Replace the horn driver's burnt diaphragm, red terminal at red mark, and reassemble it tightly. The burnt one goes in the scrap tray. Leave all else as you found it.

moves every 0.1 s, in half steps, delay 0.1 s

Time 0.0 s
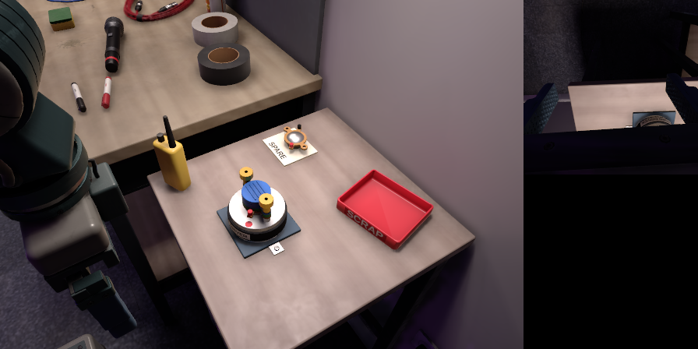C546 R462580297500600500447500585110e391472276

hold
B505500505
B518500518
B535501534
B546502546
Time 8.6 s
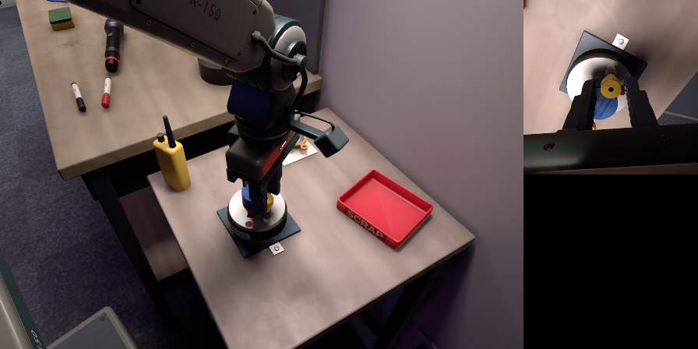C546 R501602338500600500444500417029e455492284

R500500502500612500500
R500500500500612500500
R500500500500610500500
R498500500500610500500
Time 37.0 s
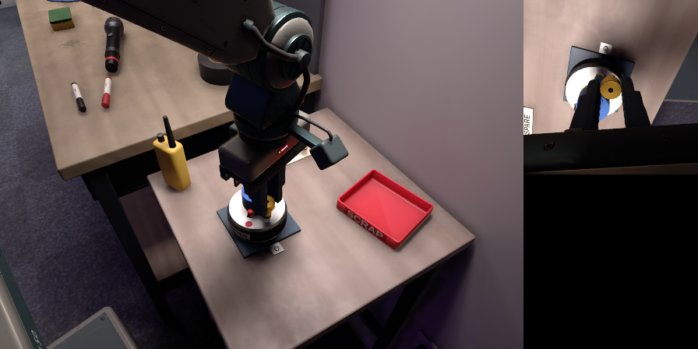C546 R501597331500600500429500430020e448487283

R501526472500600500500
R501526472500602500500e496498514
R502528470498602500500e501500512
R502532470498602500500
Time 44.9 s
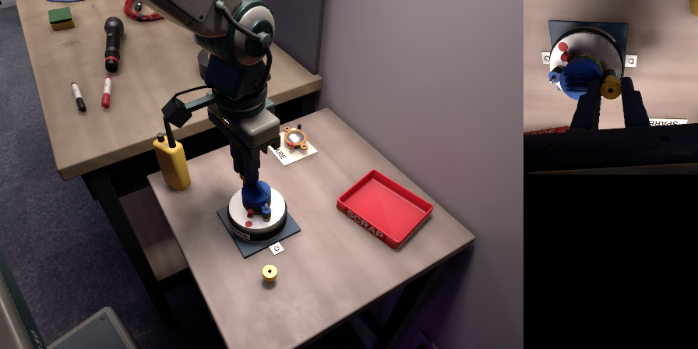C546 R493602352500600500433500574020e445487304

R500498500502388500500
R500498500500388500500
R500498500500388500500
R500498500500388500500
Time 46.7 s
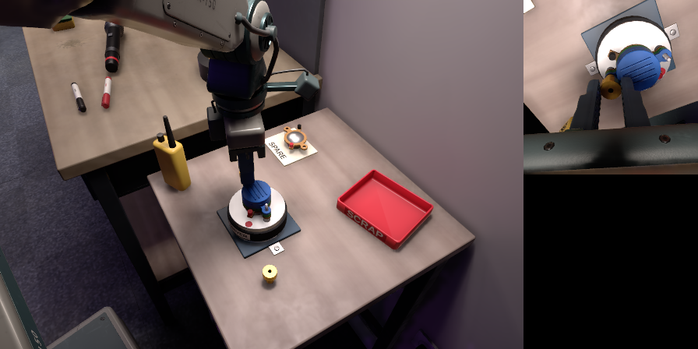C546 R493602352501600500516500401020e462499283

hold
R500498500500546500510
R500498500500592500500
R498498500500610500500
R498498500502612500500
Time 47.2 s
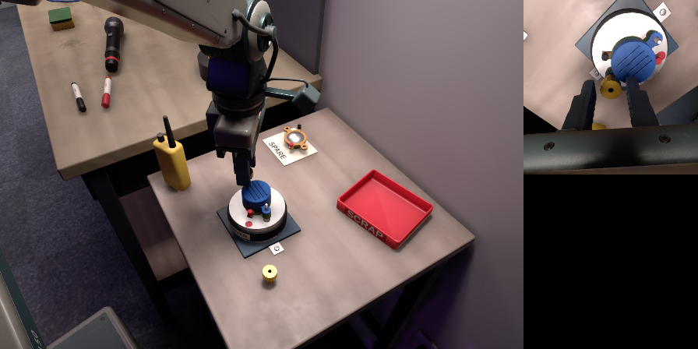C546 R493602352501600500474500404030e459496286

R500498500500612500500
R500500500500612502500e478484530
R500500500500610500500
R500500498500610500500
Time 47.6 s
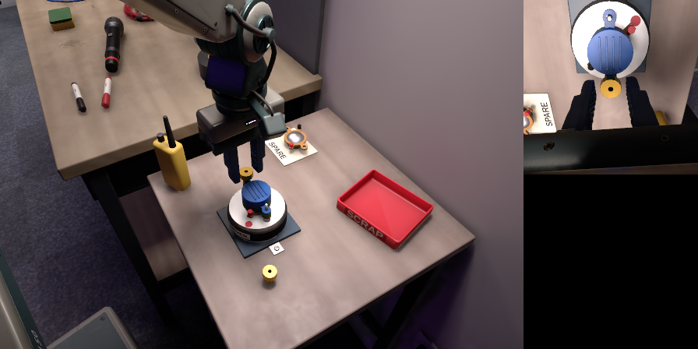C546 R493602352500600500411500454030e453491293

R500500502500612500500
R500500500500612500500
R500500500500612500500
R498500500500612500500e485492522
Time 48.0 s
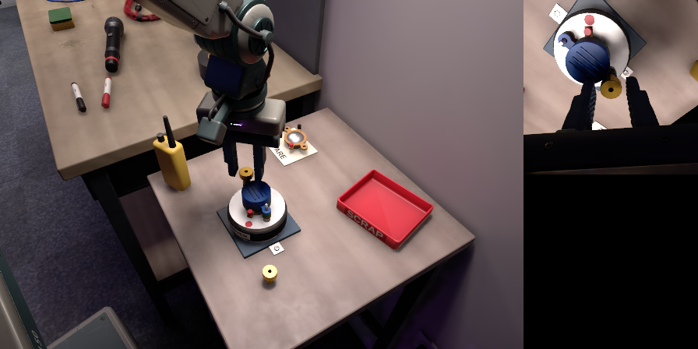C546 R493602352501600500406501533030e448488300

R500500500500612500500
R500500500500610500500
R500500502500610500500
R500500500500612500500
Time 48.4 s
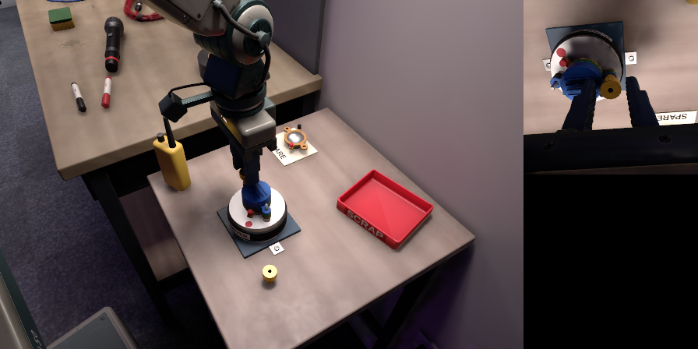C546 R493602352501600500460501592030e444486305

R500500500502612500500
R500500500502612500500
R500500500500612500500
R500500500500610502500
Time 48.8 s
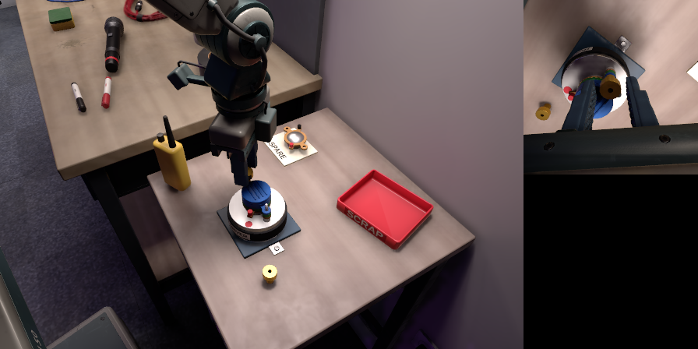C546 R493602352500600500540500592030e441485311

R500500500500610500500e488500519
R500500498500612500500
R500500500500612500500
R500500502500612500500
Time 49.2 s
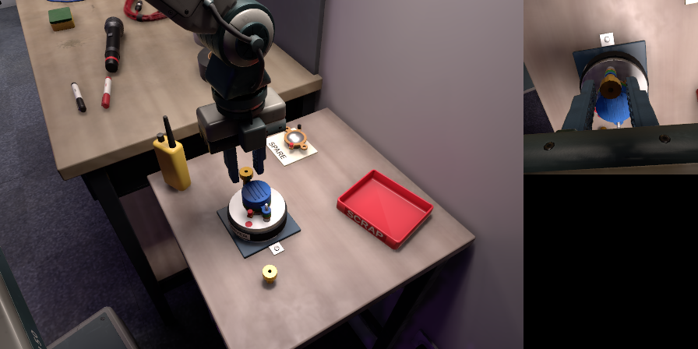C546 R493602352500600500594500533030e437485316

R500500500500612500500
R500500500500604500500
R500500500500566500500
hold
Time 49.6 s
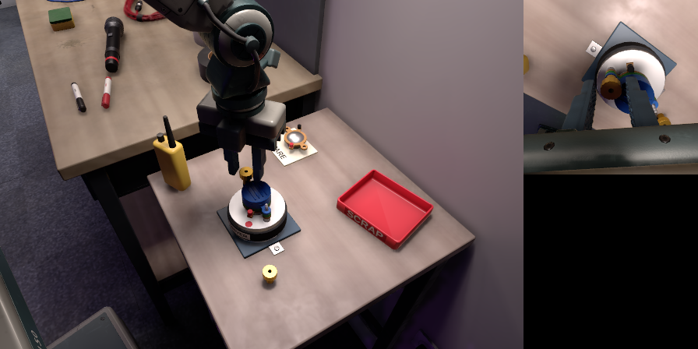C546 R493602352500600500591500458030e434485321

hold
hold
R500500500500454500470
R500500500500408500500
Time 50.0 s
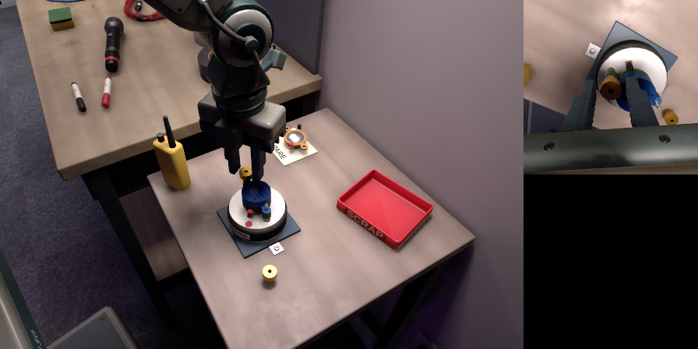C546 R493602352500600500591500458030e434485322

R500498498500390500500e518498470
R500498500500388500500
R500498500500388500500
R500498500500388500500
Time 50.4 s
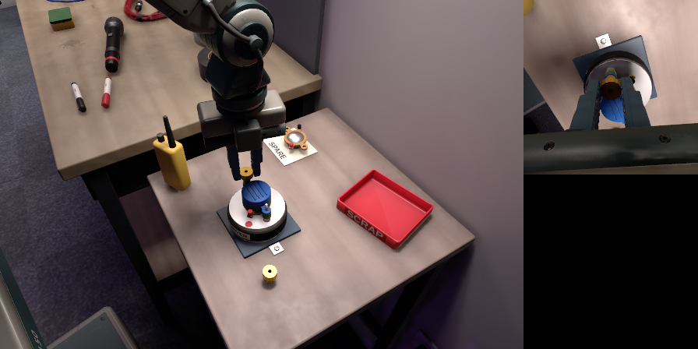C546 R493602352500600500593500536020e437485317

R500498500500388500500
R500498500500388500500
R502498500500388500500
R502498500500390500500e520504470
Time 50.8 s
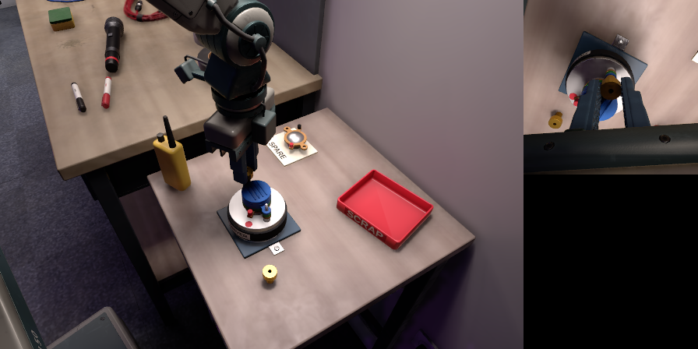C546 R493602352500600500537500593020e440485312

R502498500500390500500
R502498500500388500500
R502498500500388500500
R502498500500388500500
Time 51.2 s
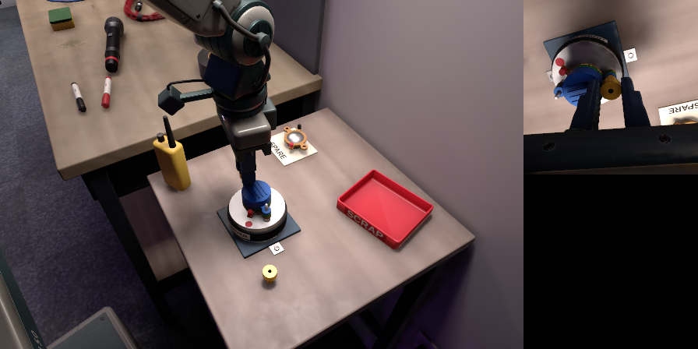C546 R493602352500600500458500591020e444486306

R502498502500388498500
R502498502500388500500
R502498502500388500500e524510467
R502498502502388500500
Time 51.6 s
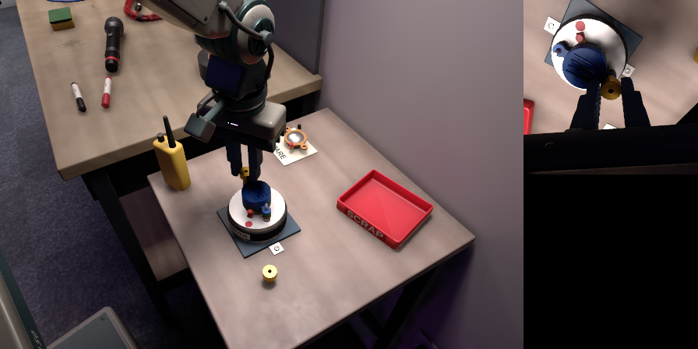C546 R493602352500600499405500531020e447488301

R500498502502388500500
R500498502502388500500
R500498502502388500500
R500498502502388500500
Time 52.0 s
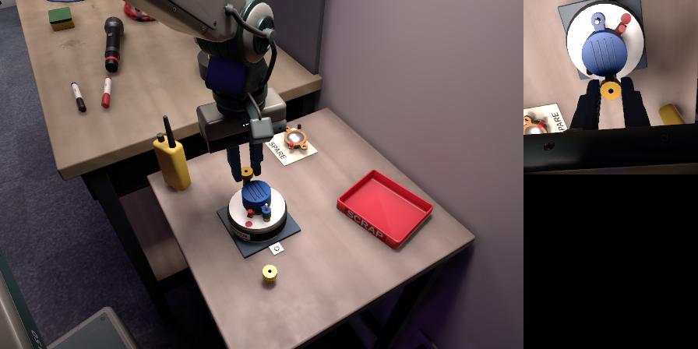C546 R493602352500600499413500451020e452490295

R500498502502388500500
R500498502500388500500e529524461
R500496500500388500500
R500496500502396500500
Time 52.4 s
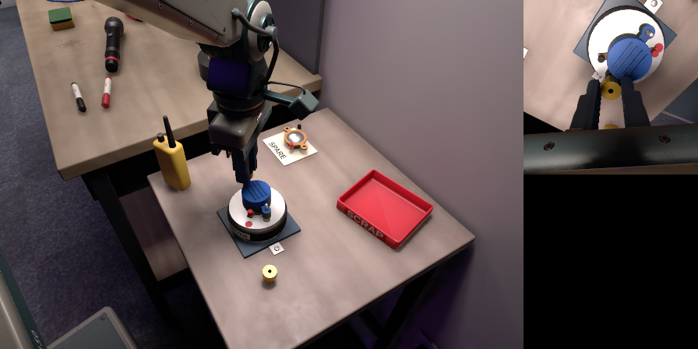C546 R493602352500600499477500403020e458495288

R498496500502434500500
hold
hold
hold
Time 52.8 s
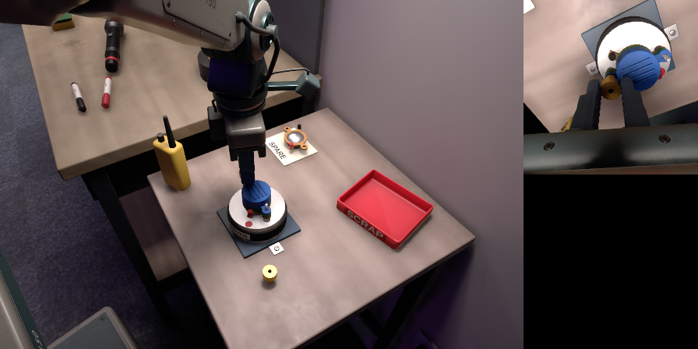C546 R493602352500600500516500401020e462498283

R500500500500500500500
hold
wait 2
R498498500500546500510
R498498500500592500500
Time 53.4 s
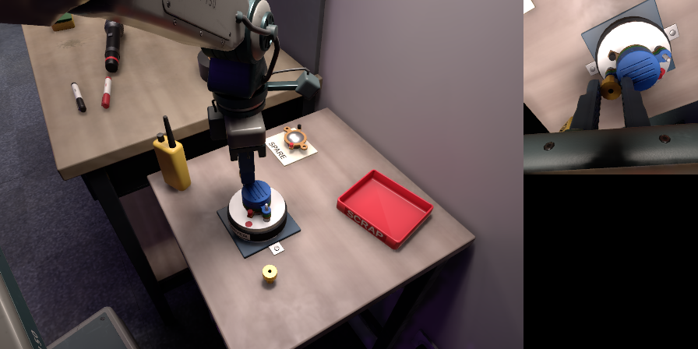C546 R493602352500600500516500401020e462498284

R498498500500612500500
R500498500502612500500
R500498500500612500500
R500500500500612500500e478484530
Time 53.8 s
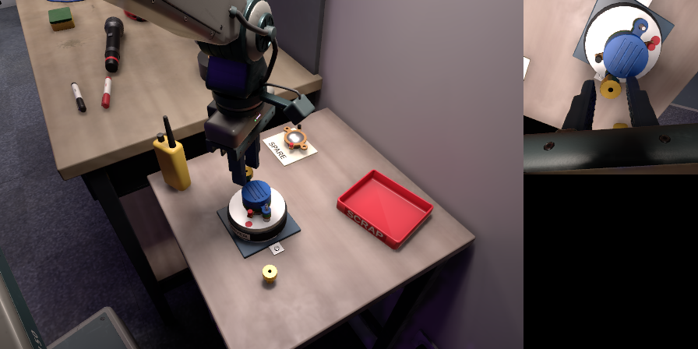C546 R493602352500600500446500416030e456493290

R500500500500612500500
R500500498500610500500
R500500502500610500500
R500500502500612500500
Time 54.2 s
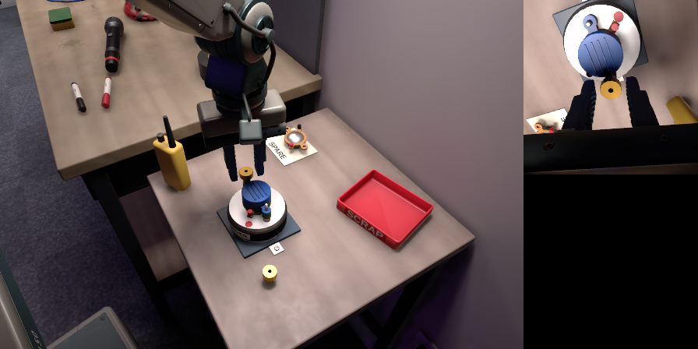C546 R493602352500600500402500483030e451489297

R500500500500612500500
R500500500500612500500
R500500500500612500500
R500498500500610500500e485494520
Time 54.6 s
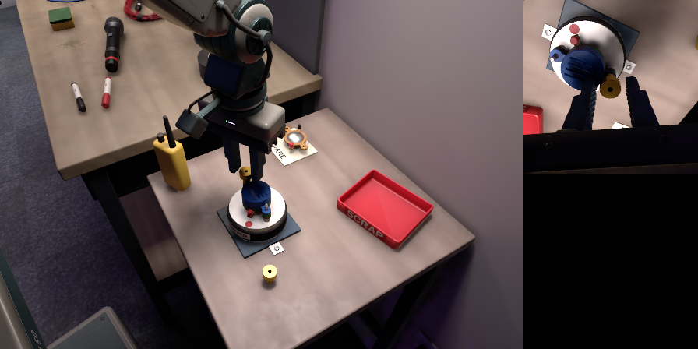C546 R493602352500600500420501560030e446487303

R500500500500610500500
R500500498500612500500
R500500500502612500500
R500500500502612500500
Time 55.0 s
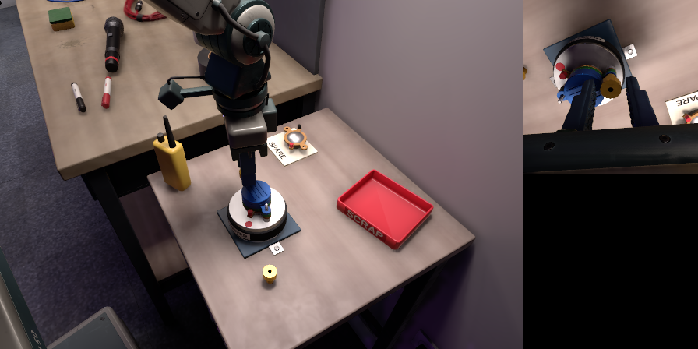C546 R493602352500600500490501599030e442486308

R500500500500612500500
R500500500500610500500
R500500500500610500500
R500500498500612502500e488500519
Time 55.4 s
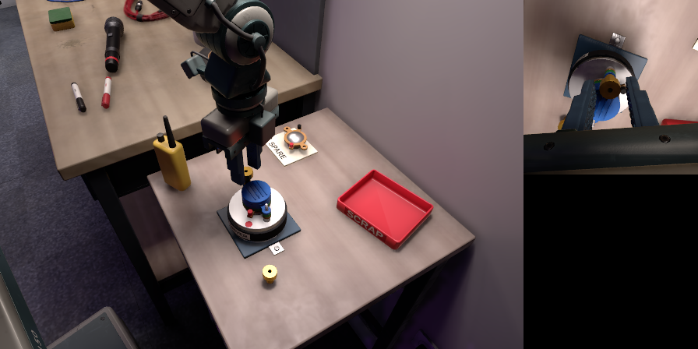C546 R493602352501600500566499575030e439485314

R500500500500612502500
R500500500500612500500
R500500502500612500500
R498500500500604500500
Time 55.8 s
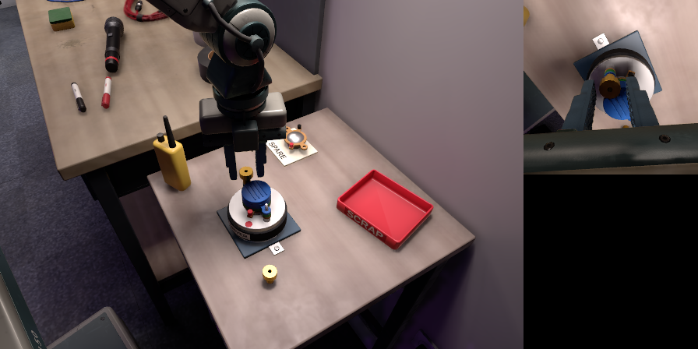C546 R493602352500600500600500503030e436485318

R500500498500566500500
hold
hold
R500500500
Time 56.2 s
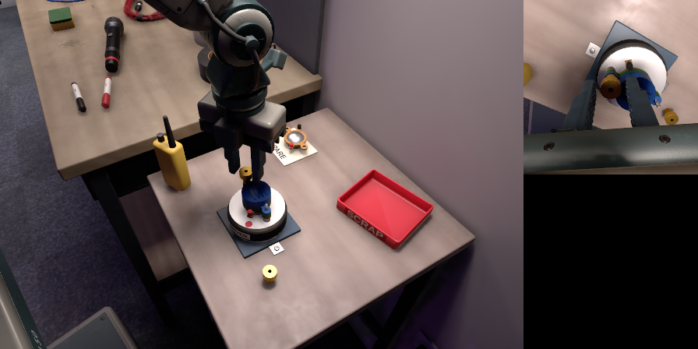C546 R493602352500600500589500454030e433485322

R500500500500492500470
R500500500500454500500
R500500500500414500500
R500500500500392500500e517498472
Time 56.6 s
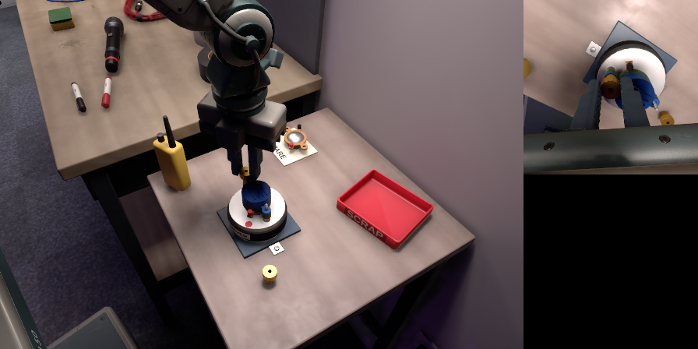C546 R493602352500600500594500467019e434485321

R500500500500388500500
R500500500500388500500
R500500500500388498500
R500500500500388498500
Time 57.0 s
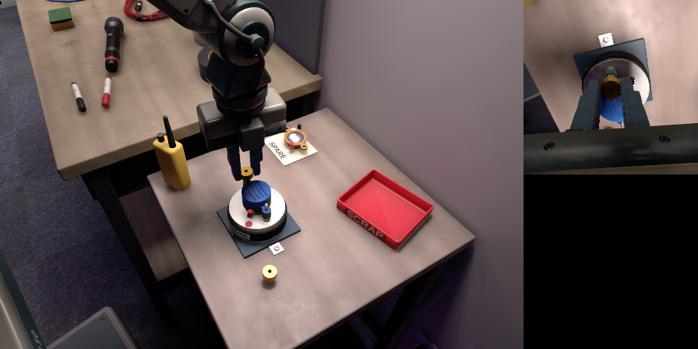C546 R493602352500600500589500545019e437485316

R500500500500388500500
R500498500500390500500
R500498500500390500500e520504470
R500498500500388500500
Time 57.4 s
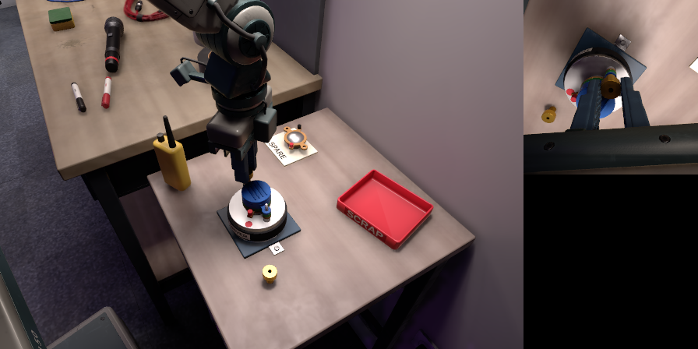C546 R493602352500600500528500596019e440485311

R500498500500388500500
R500498500500388500500
R500498500500388500500
R500498500500388500500
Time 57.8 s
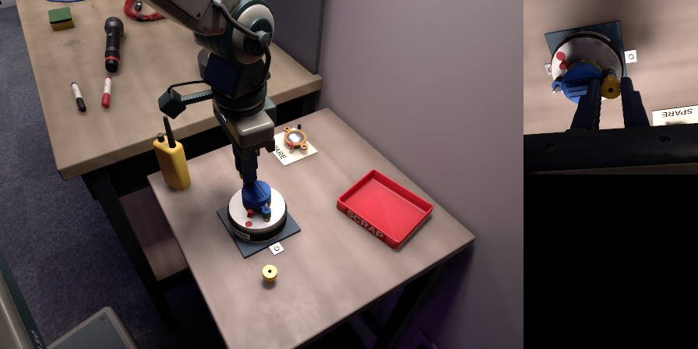C546 R493602352500600500449500586019e444486305

R500498500500388500500
R500498500500388500500
R500498500500388500500e524512467
R500498500500388500500
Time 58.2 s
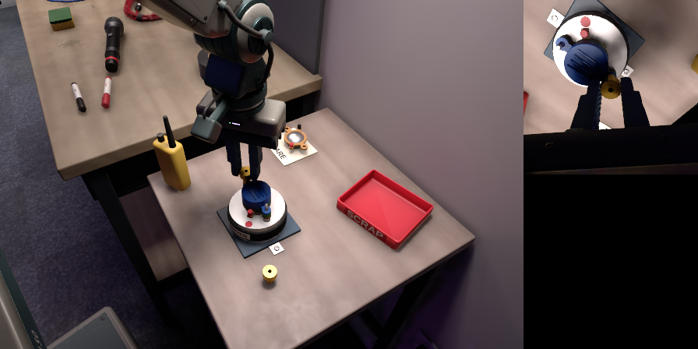C546 R493602352500600500402500521019e448488300

R500498500500390500500
R500498500500390500500
R500498500500388500500
R500498500500388500500e529522463
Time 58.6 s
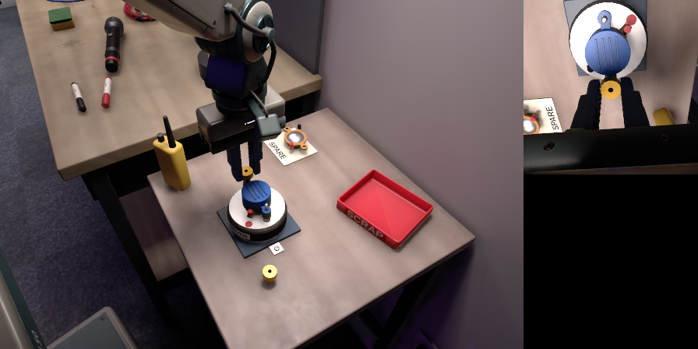C546 R493602352500600500418500443019e453491293

R500498500500388500500
R500498500500388500500
R500498500500396500500
R500498500500434500500
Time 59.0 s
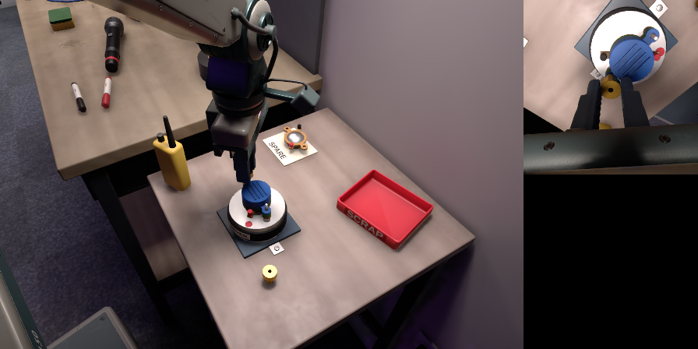C546 R493602352501600500487500401019e459496286

hold
R500498500500496500500
hold
hold
